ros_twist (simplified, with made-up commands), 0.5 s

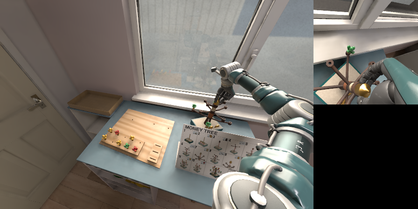R 399 -674 1186, 3 31 -95, -10 -94 -31, 23, tips 13 26 124, 24 63 125, 5 65 125, -10 43 56, -22 42 51. Base. Head -30 40. Camera 125 -50 1617, 66 -38 -64, -50 -87 0

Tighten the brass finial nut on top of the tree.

twist: {linear: {x: 0.000, y: 0.001, z: 0.016}, angular: {x: 0.00, y: 0.00, z: 0.00}}
gripper: {position: 0.035}
thumb: {thumb_x: -0.005, thumb_y: -0.029, thumb_z: 0.001}
index: {index_x: 0.003, index_y: 0.025, index_z: 0.002}
middle: {middle_x: 0.000, middle_y: 0.022, middle_z: 0.002}
ring: {ring_x: 0.000, ring_y: -0.002, ring_z: 0.005}
little: {little_x: 0.000, little_y: 0.000, little_z: 0.000}
cmd_vel: {linear: {x: 0.000, y: 0.000}, angular: {z: 0.000}}
head: {pan: 0.00, tilt: 0.00}
